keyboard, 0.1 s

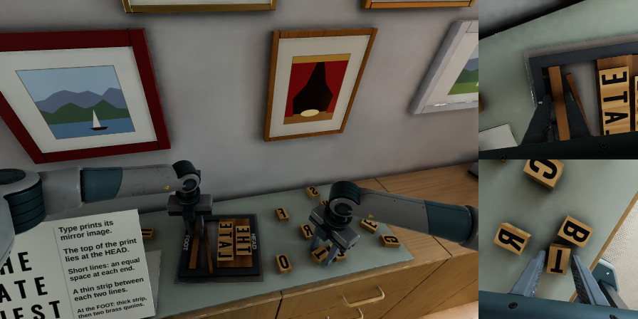R 264 682 378, 0 100 0, 52 0 -86, 48. L -146 673 449, 0 100 0, 100 0 2, 25. Base. Camera 718, 0 62 78, 100 0 0

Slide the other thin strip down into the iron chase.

L> d6 r4 s6 k1 q1
